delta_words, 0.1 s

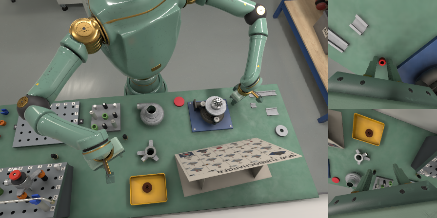R -177 758 148, 0 100 0, -82 0 -58, 58. L 395 999 507, -1 100 1, -81 0 -59, 28. Base. Camera 1014, 1 91 42, 100 -1 0

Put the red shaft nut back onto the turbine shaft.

R right 0 tipaway 0 L right 1 down 1 near 1 tipaway 0 B500500500
